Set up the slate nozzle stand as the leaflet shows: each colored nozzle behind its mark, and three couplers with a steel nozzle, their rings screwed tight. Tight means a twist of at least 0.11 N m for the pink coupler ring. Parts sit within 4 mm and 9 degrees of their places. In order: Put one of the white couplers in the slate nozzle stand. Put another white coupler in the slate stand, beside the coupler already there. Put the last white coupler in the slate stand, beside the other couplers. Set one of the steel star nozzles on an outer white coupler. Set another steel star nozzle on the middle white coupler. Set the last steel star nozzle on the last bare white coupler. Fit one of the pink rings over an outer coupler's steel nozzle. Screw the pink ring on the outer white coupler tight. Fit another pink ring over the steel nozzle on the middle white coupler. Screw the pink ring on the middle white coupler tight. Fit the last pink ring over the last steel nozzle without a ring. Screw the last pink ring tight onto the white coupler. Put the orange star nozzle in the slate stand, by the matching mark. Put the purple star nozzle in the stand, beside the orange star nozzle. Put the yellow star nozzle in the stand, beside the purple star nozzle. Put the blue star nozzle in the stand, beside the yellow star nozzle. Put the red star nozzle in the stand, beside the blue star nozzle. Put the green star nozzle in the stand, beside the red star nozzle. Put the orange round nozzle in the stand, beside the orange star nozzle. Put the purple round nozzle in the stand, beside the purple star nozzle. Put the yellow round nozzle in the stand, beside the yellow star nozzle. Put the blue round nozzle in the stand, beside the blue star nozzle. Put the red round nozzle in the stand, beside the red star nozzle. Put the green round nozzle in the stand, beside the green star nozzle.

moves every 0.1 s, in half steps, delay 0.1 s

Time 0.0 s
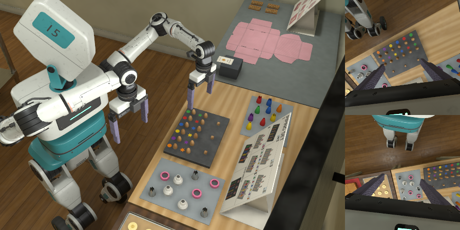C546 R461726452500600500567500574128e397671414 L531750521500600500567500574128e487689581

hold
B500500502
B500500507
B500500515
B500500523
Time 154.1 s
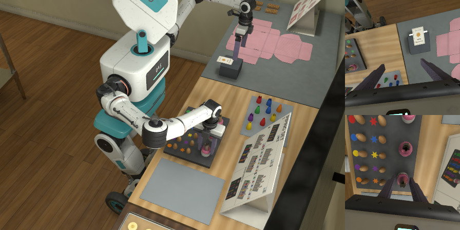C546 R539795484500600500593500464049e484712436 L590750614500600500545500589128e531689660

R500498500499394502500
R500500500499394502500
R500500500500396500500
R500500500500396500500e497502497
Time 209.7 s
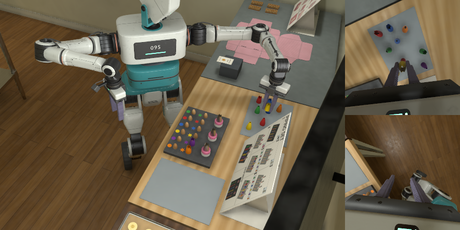C546 R439764511500600500447500585057e368696536 L617781538501600500581499442025e611719613

L401492468499492502500e496486463
L401500468499492502500e494490456
L401500468499492502500e492486455
L401500468499492502500
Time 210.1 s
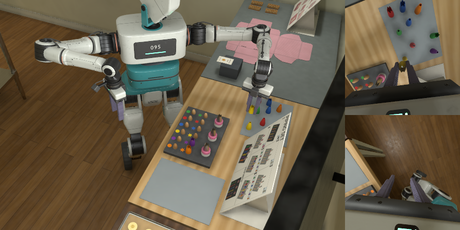C546 R439764511500600500447500585057e368696536 L598779531501600500584499446025e610716605

L401500468499492502500
L402500466499492502500
L401500468500492500500
L401500468500494500500e469480430
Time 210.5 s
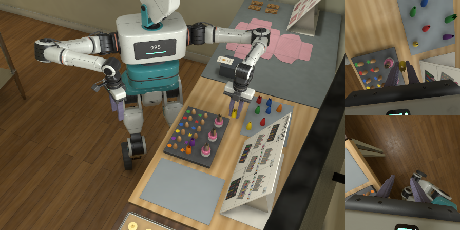C546 R439764511500600500447500585057e368696536 L573779523500600500588500452025e607713592

L401500468499494502500e465482431
L402500466499492502500e460486431
L401504468499492502500e453488429
L405510469499494502500e450492432
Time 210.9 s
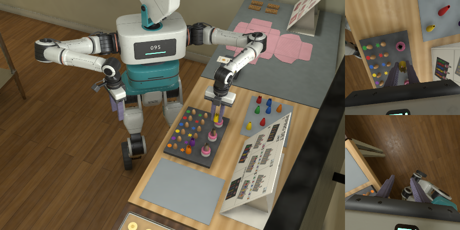C546 R439764511500600500447500585057e368696536 L550779516500600500590500457025e599709576

L410522471499496502500
L428534475
L451542483
L472540490
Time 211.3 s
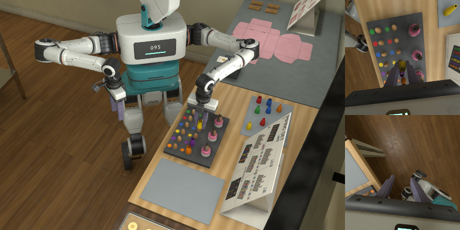C546 R439764511500600500447500585057e368696536 L534784511500600501591500460025e588709562

L487532495
L496524499
L500514500
L500508500
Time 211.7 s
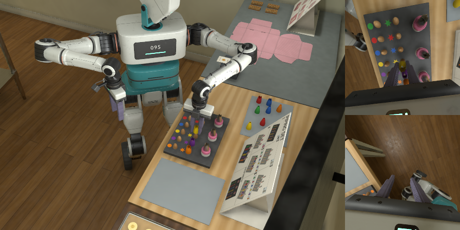C546 R439764511500600500447500585057e368696536 L530791509500600500591500460025e585713559

hold
hold
hold
L502516501
L502532501
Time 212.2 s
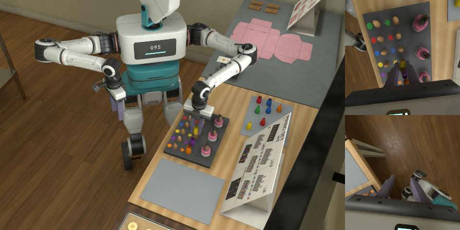C546 R439764511500600500447500585057e368696536 L530792509500600500591500460025e585714558

L502534501
L500526500
L500520500e497504497
L500516500e497502497
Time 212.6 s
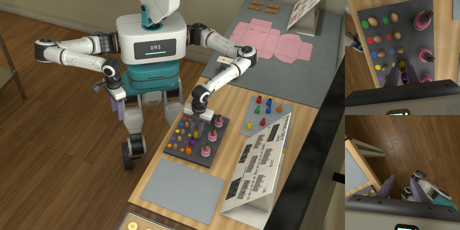C546 R439764511500600500447500585057e368696536 L530799509500600500591500460025e585717558

L500508500e500500500
hold
hold
hold
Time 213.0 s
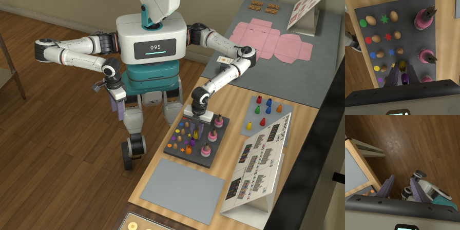C546 R439764511500600500447500585057e368696536 L530801509500600500591500460025e585717558

L500502500500498500517
hold
hold
hold
hold
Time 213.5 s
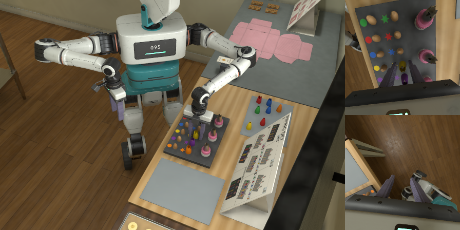C546 R439764511500600500447500585057e368696536 L530801509500600500592500460042e585717558

hold
L500490500
L502470501
L511442506500502500500
L525420515
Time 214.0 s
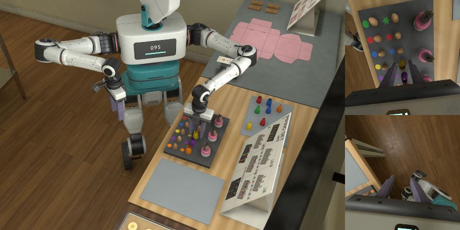C546 R439764511500600500447500585057e368696536 L530796510500600500592500460042e585716558

L541416527500506500500
L561428538501512498500
L575448545501516498500e550482568
L586470551502520501500e553492580
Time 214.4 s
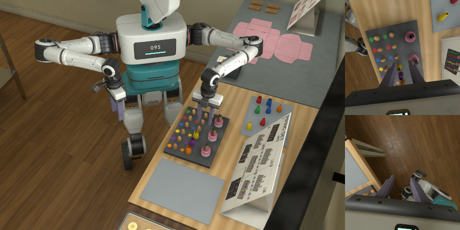C546 R439764511500600500447500585057e368696536 L541779516500600499589500454042e593709567

L591486555502522501500
L590496557503522499500
L593500555503522499500
L593500555501520498500
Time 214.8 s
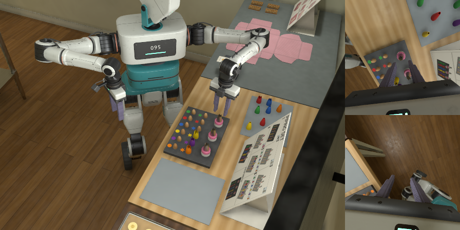C546 R439764511500600500447500585057e368696536 L561776528499600500580500440042e604710587

L593500555501520498500
L591500555501522498500
L591502555503522499500
L593502555503522499500
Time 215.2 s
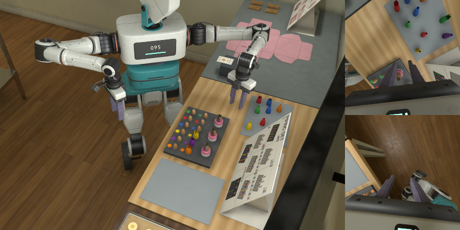C546 R439764511500600500447500585057e368696536 L579776539500600499570500429042e611716608

L593500555501520498500
L591500555501520498500
L591500555500522500500
L593500555500522500500
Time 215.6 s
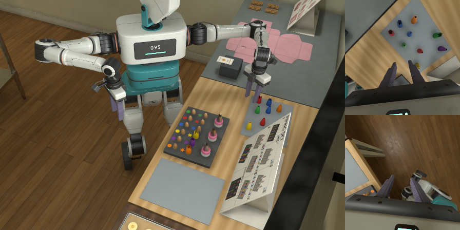C546 R439764511500600500447500585057e368696536 L600776552500600500558500419042e611722625

L590504557501522498500
L591508555501520498500
Re500498500 L586520551501516498500e491518533
L577540546501510498500e491518526
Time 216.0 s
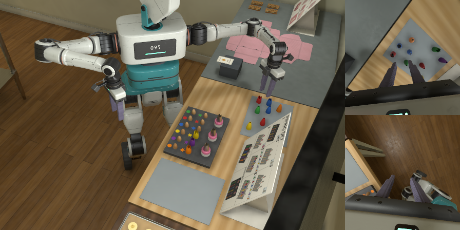C546 R439764511500600500447500585057e368696536 L623778566499600499543500410042e609725637

L558552533e493512521
L533554520501502498500
L514544507
L506526502
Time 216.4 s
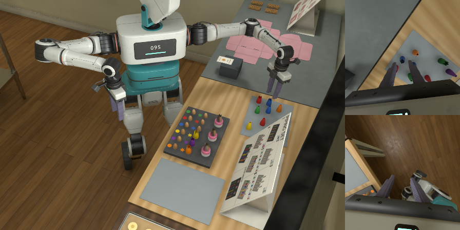C546 R439764511500600500447500585057e368696536 L634789572499600500539500408042e607728641

L500514500
hold
hold
hold
L500520500
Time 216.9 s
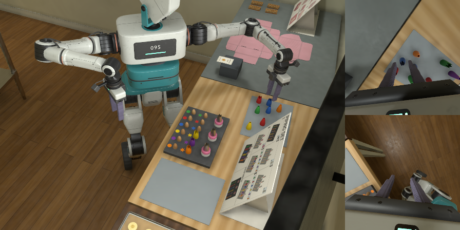C546 R439764511500600500447500585057e368696536 L634791572500600500539500408042e607728642

L498542499
L498554499
L499552497
L500536500
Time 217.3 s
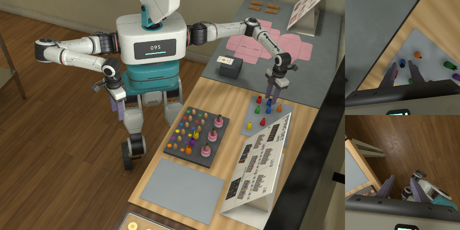C546 R439764511500600500447500585057e368696536 L634797572500600500539500408042e607727642

L500520500
L500508500
hold
hold
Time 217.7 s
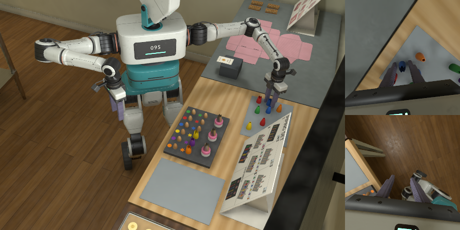C546 R439764511500600500447500585057e368696536 L634805572500600500539500408042e607727641

L500500500500500500460
L500500500500500500460
L500500500500500500460
hold
L500500500500500500463
hold
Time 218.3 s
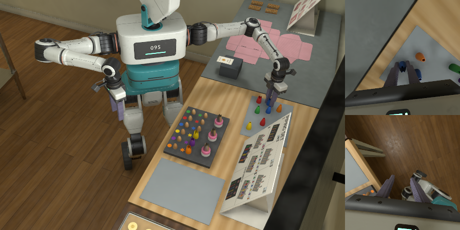C546 R439764511500600500447500585057e368696536 L634805572500600500539500408026e607727641

L500488500
L498468499
L491444495500496500500
L479420488500490500500
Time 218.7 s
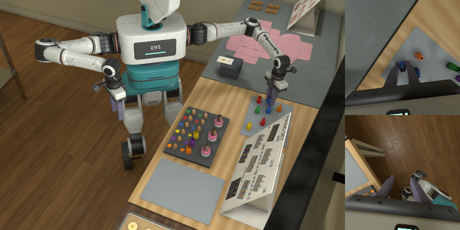C546 R439764511500600500447500585057e368696536 L633800572500600500540500408026e607727642

L460414480502486501500
L442424472502482501500
L426444462502480501500
L414466455500478500500
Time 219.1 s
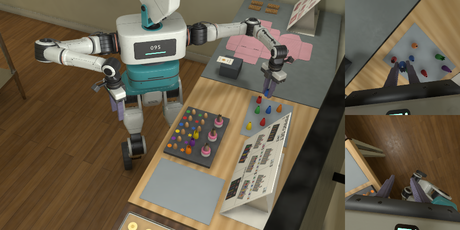C546 R439764511500600500447500585057e368696536 L625784568501600500549499413026e607726640

L407482451499478502500
L404494452501478503500
L404500452501478503500
L405500450499478502500
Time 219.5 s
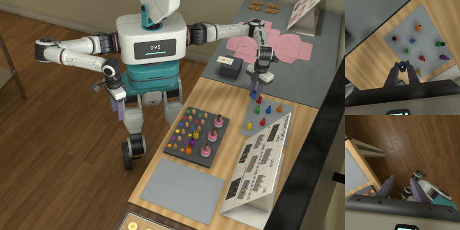C546 R439764511500600500447500585057e368696536 L603779556501600501564500424026e610723631

Re500500500 L405500450497478501500e506474434
L405500450499478502500
L408498449499478502500
L407502451499478502500
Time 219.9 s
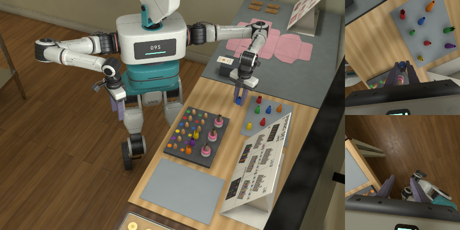C546 R439764511500600500447500585057e368696536 L581779545501600501576500436026e611718615

L407500451497478501500
L404500452497478501500
L405500450499480502500
L405502450499480502500e461476406
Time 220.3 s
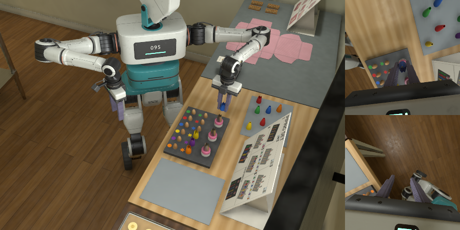C546 R439764511500600500447500585057e368696536 L560779534501600500586499449026e608712595

L409510452499482502500e456478413
L414522455497486501500
L428534463497492501500
L452540473
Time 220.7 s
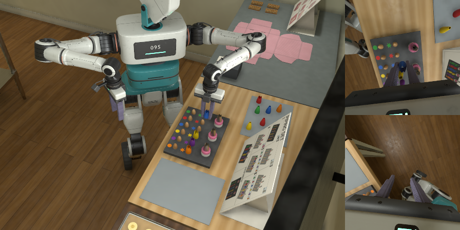C546 R439764511500600500447500585057e368696536 L540782524501600500592500460026e598709574

L472540484
L488534492
L497526497
L500516500
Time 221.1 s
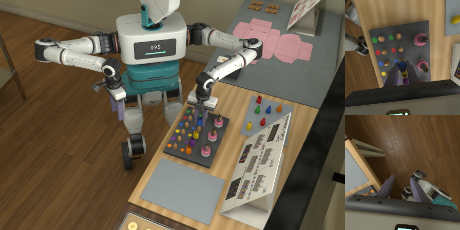C546 R439764511500600500447500585057e368696536 L535790520500600500592500460026e593712567

L500508500
hold
hold
hold
L501516503
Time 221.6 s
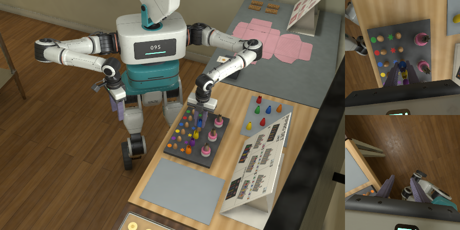C546 R439764511500600500447500585057e368696536 L535792521500600500592500460026e593713566

L501530503
L501532503e499508497
L501528503
L500520500
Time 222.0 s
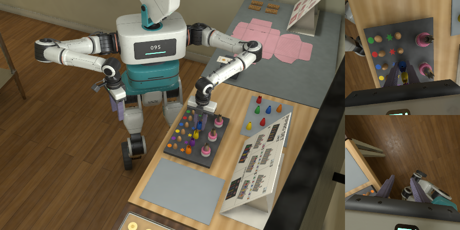C546 R439764511500600500447500585057e368696536 L535797521500600500592500460026e593715566

L500516500
hold
hold
hold
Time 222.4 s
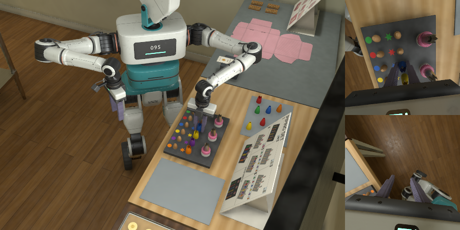C546 R439764511500600500447500585057e368696536 L535801521500600500592500460026e593716566

L500500500502498501516
hold
L500500500500500500500
hold
hold
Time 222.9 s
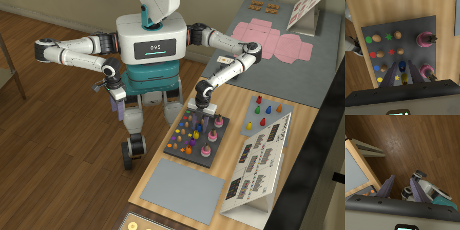C546 R439764511500600500447500585057e368696536 L535801521500600500592500461042e593716566

hold
L502490501
L502472501
L506450506
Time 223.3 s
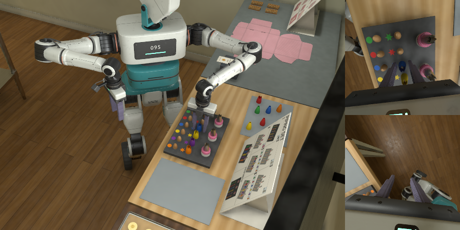C546 R439764511500600500447500585057e368696536 L535800521500600500592500461042e593716566

L517426512
L535422523
L555436536e536474561
L571460546501502498500
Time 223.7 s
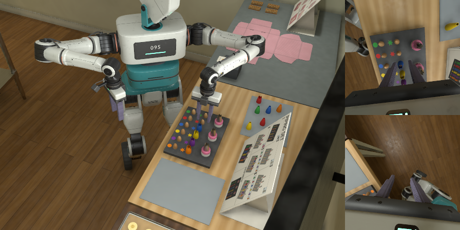C546 R439764511500600500447500585057e368696536 L541784525500600500592500461042e597711572

L579482553
L585494555502502501500
L585498555502502501500
L585500555
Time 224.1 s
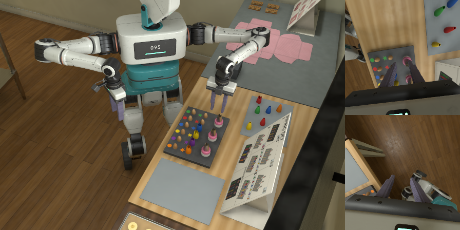C546 R439764511500600500447500585057e368696536 L559780536499600499591500460042e606711591

L585502555501502498500
L585502555
L583500554503502499500
L585500555
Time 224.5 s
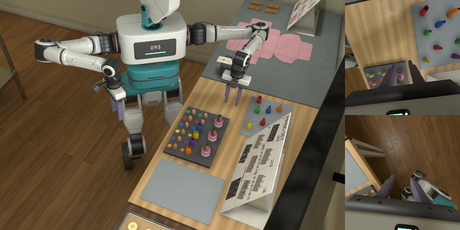C546 R439764511500600500447500585057e368696536 L578780549499600499591500458042e611718614

L585500555501502498500
L583500554
L584500552
L585502553503502499500e482528557
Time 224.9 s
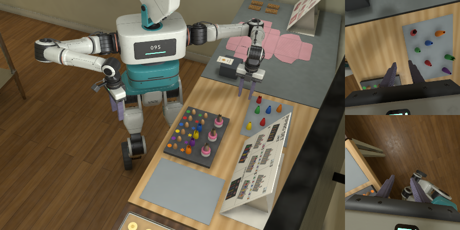C546 R439764511500600500447500585057e368696536 L596780561500600499590500457042e610724632

L585506555
L580516551
L572530548501500498500
L555538536
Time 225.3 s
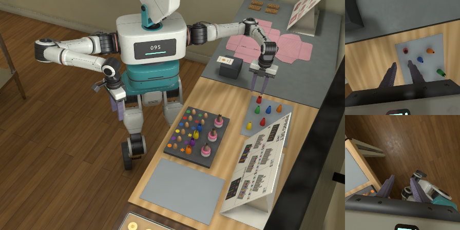C546 R439764511500600500447500585057e368696536 L615782573499600500590501456042e606729644

L533540520
L516534510e495508509
L508522503
L503510499
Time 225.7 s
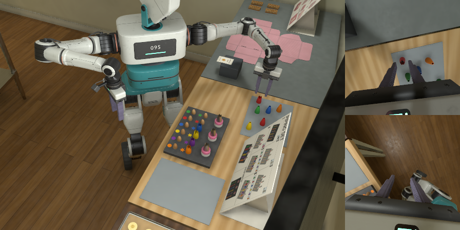C546 R439764511500600500447500585057e368696536 L621790577500600500590500456042e603731649

L500504500
hold
hold
L498522499
L496544501
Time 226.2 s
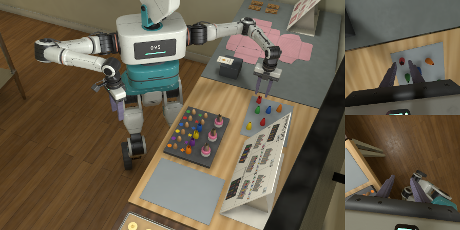C546 R439764511500600500447500585057e368696536 L621791577500600500590500456042e603731649

L498554499
L498552499
L500538500
L500520500
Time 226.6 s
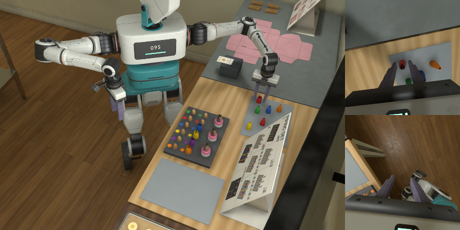C546 R439764511500600500447500585057e368696536 L621801577500600500590500456042e603730650

L500508500
L500502500
hold
hold
L500502500500500500460
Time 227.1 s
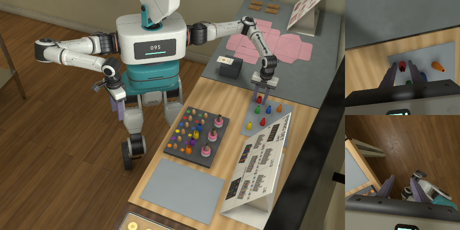C546 R439764511500600500447500585057e368696536 L621805577500600500590500456042e603730649

L500502500500500500460
L500502500500500500460
hold
hold
L500502500500500500474
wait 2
L500492500e497510501
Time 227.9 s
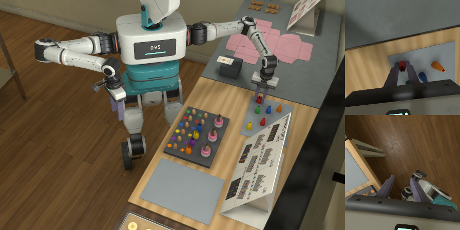C546 R439764511500600500447500585057e368696536 L621805577500600500590500456026e603730649

L500472500
L493446495
L482424492
L466416482
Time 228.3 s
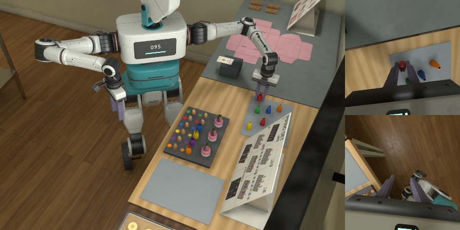C546 R439764511500600500447500585057e368696536 L620798577500600500590500456026e603731650

L448424472502498501500
L433442462
L420460455500498500500
L414478454499498502500
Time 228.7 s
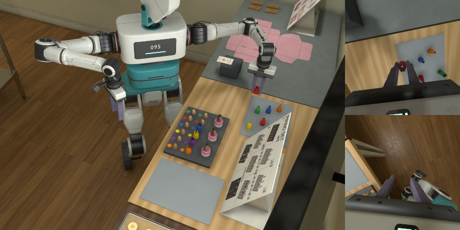C546 R439764511500600500447500585057e368696536 L609782571501600500590499457026e606728644

L411492452
L409498450499498502500
L411500450
L411500450499498502500
